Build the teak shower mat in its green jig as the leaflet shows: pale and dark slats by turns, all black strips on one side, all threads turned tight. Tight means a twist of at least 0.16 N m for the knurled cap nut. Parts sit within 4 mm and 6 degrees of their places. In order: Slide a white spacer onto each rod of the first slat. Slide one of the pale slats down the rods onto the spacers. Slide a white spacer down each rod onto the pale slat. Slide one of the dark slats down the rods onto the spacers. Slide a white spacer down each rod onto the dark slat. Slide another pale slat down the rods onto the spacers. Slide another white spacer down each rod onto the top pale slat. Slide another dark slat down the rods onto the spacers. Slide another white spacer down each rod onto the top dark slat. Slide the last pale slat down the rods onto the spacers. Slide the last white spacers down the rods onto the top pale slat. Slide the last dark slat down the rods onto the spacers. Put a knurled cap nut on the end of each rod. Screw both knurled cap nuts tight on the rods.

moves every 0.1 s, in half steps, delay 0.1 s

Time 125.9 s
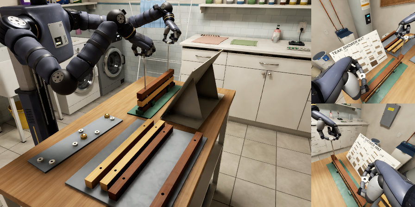C527 R489566501498592539600500506005t517532606i519560608m507545563r490543556l478542551e419571436 L520566562471592473431500573007t517469607i518439608m507455562r490457556l478458551e452548628

R499518498t501504497 L500518500
R499534498 L500536500
R499550498 L499550498
R499570498t499505498i501492497 L499564498
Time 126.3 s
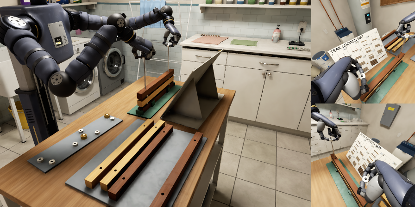C527 R489573501498592539600500506002t519534605i519556606m507545562r490543556l478542551e417575435 L520573562471592473431500573007t517469607i518439608m507455562r490457556l478458551e451552628

R501576497t499506498 L501570497
R499576498i500497500 L500572500
R497574499 L498572501t500496498i501507496
R499576498i500497500 L497574499t501498499i501505497
